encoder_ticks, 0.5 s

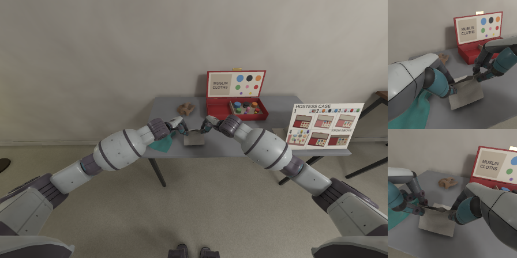R joints 42 39 -49 110 29 -57 64, 664 -56 115, 6 43 -90, 100 -1 6, 0, tips 22 54 153, 24 75 154, 9 56 79. L joints 45 42 -55 112 25 -53 72, 658 48 118, 11 -44 -89, -99 -1 -11, 0, tips 21 -45 154, 25 -64 155, 9 -56 78. Torso joints 554. Base. Head 0 48. Camera 127 0 732, 67 0 -74, 0 -100 0
2522,2496,1491,3303,2380,1404,2775,0,22,54,153,24,75,154,9,56,79,2558,2527,1417,3323,2327,1445,2862,0,21,-45,154,25,-64,155,9,-56,78,554,0,0,2048,2048,2593

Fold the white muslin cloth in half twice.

2595,2453,1479,3185,2512,1360,2710,0,22,63,150,25,67,152,9,56,79,2649,2482,1393,3190,2514,1409,2777,0,23,-63,148,28,-48,149,8,-56,78,554,0,0,2048,2049,2593
